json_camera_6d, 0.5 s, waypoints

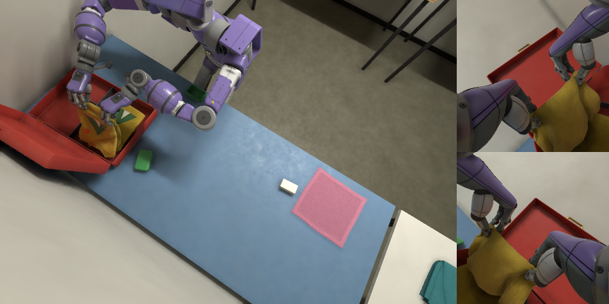R -604 -193 989, -22 76 61, -11 60 -79, 4, tips 16 32 124, 21 50 126, 9 51 127, -13 47 121. L -496 -133 976, -43 65 63, 59 -33 74, 2, tips 16 -34 124, 22 -50 126, 8 -51 128, -13 -47 122. Base. Camera 1899, 8 -32 -94
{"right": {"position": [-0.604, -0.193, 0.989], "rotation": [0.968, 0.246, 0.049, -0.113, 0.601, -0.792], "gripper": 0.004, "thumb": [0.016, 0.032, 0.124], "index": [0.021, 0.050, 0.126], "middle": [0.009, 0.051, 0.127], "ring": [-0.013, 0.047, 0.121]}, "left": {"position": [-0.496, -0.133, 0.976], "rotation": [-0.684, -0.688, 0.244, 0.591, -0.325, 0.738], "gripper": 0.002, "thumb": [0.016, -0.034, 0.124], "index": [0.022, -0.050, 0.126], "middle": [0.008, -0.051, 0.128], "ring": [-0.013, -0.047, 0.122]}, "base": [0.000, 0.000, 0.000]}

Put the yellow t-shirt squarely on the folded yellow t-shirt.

{"right": {"position": [-0.561, -0.248, 1.097], "rotation": [0.976, 0.217, 0.000, -0.160, 0.721, -0.675], "gripper": 0.000, "thumb": [0.019, 0.065, 0.110], "index": [0.019, 0.029, 0.116], "middle": [0.005, 0.040, 0.120], "ring": [-0.013, 0.047, 0.122]}, "left": {"position": [-0.454, -0.187, 1.084], "rotation": [-0.682, -0.707, 0.189, 0.642, -0.454, 0.618], "gripper": 0.000, "thumb": [0.019, -0.065, 0.111], "index": [0.019, -0.030, 0.116], "middle": [0.005, -0.038, 0.120], "ring": [-0.013, -0.047, 0.122]}, "base": [0.000, 0.000, 0.000]}
